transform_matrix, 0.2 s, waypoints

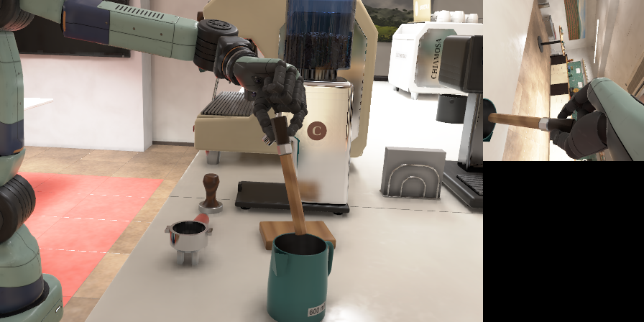R 555 -128 272, 5 -74 -67, 93 -21 31, 5, tips 16 33 124, 16 61 125, 6 45 63, -10 42 56, -22 41 51. Camera 544 -817 409, -6 96 -26, 100 8 3
matrix: 0.374 0.926 0.054 0.555 0.634 -0.213 -0.743 -0.128 -0.677 0.312 -0.667 0.272; gripper: 0.005; thumb: 0.016 0.033 0.124; index: 0.016 0.061 0.125; middle: 0.006 0.045 0.063; ring: -0.010 0.042 0.056; little: -0.022 0.041 0.051

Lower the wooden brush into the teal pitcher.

matrix: 0.377 0.925 0.059 0.558 0.634 -0.211 -0.744 -0.132 -0.675 0.318 -0.666 0.237; gripper: 0.000; thumb: 0.021 0.063 0.111; index: 0.021 0.031 0.111; ring: -0.010 0.041 0.057; little: -0.021 0.041 0.051
